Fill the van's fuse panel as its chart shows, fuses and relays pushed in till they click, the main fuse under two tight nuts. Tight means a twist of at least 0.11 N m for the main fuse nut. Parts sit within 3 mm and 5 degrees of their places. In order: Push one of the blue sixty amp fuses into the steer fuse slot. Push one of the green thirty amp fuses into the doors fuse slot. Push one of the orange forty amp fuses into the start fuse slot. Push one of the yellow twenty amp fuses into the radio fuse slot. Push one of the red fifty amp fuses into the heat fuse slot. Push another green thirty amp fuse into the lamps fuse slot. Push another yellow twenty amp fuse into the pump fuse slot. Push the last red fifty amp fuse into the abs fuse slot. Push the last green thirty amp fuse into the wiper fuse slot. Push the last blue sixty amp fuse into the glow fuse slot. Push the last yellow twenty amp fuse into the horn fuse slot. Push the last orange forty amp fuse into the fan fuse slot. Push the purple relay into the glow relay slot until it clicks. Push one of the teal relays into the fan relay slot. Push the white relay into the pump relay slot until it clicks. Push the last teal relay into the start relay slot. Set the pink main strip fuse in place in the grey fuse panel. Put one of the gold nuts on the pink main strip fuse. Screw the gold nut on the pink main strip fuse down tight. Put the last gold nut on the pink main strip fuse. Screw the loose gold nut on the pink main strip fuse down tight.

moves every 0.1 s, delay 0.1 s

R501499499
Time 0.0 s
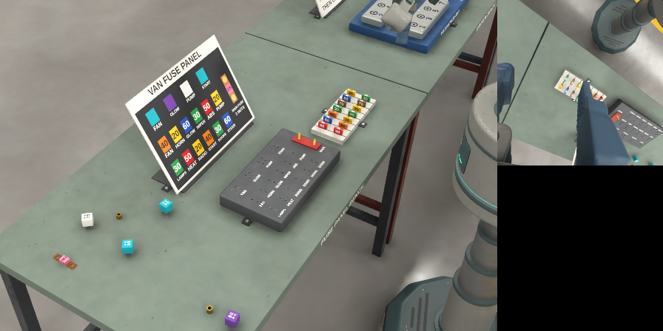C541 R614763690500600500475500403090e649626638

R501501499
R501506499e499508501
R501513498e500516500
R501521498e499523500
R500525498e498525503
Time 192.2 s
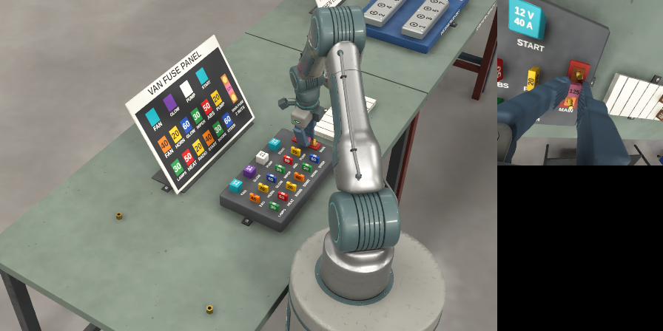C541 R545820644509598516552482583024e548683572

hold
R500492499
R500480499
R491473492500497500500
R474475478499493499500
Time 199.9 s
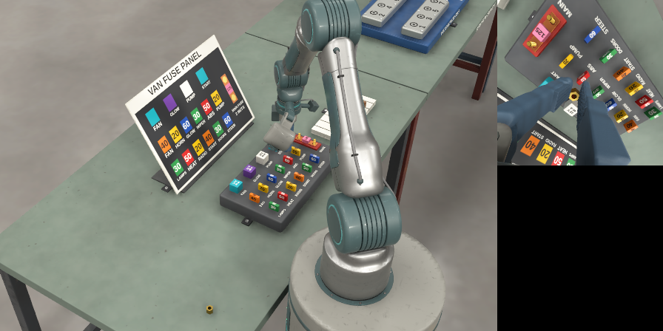C541 R530809623499600500503500400014e542672561

R554499535500466499500
R547500530501471499500
R531505520501481499500
R516511510501490499500
R505509503
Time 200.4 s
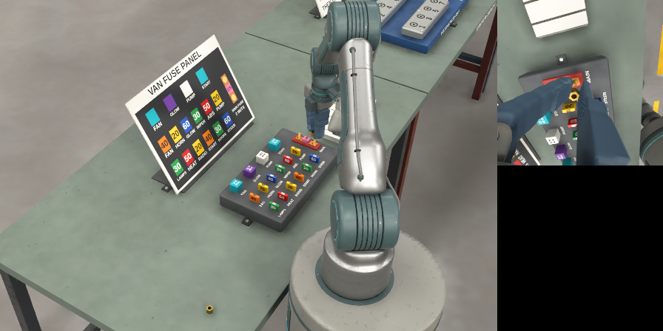C541 R552812638500600499549500413014e555680570

hold
hold
hold
hold
R500501500498500499500
R501502500496500498500
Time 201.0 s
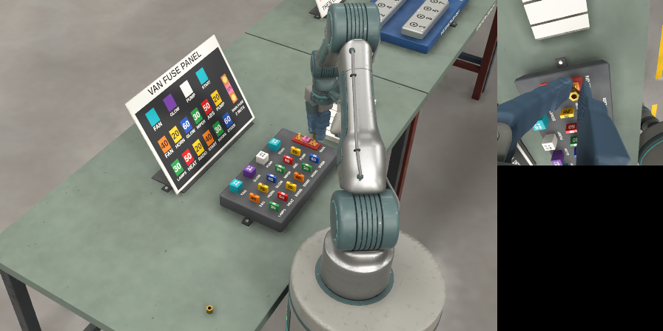C541 R553813638500600500550500413014e555680570

R501502500
R501501499
R500503498
R500504498
R500507499
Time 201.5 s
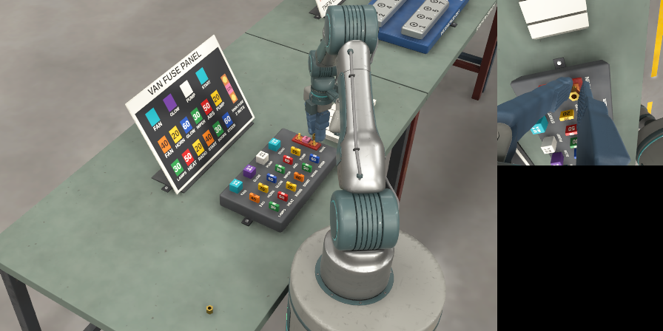C541 R553814638502600496550496413014e555683572

R500508499500503500500
R500506497501521500500
R499501495502540501500
R498499495502552501500
R497499495502554501500
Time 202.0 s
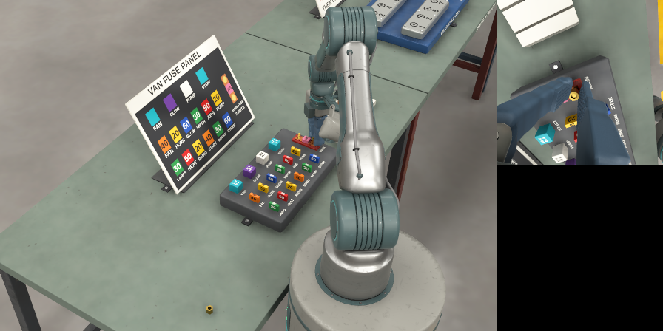C541 R552818637501600497516497401014e555684573

R497499496502554500500
R496499497502554500500
R496499498501554500500
R496499498501550500500
R497499499501533500500
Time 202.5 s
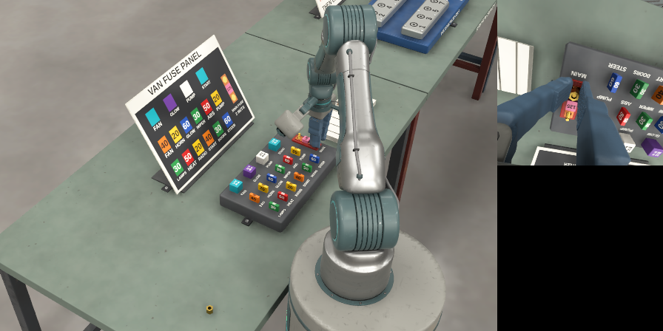C541 R550818636500600499430500429014e554682572

hold
hold
hold
R501499499501500500510
R501499499501500500506
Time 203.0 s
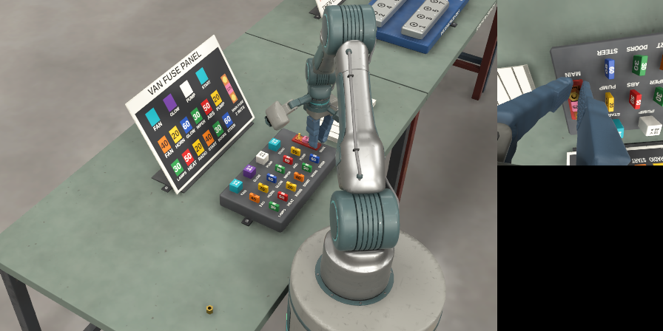C541 R549818636500600500417500444014e554682572

hold
R501500499500500500500
R502498498500488500500
R503495497500465500500
R505494497500447500500
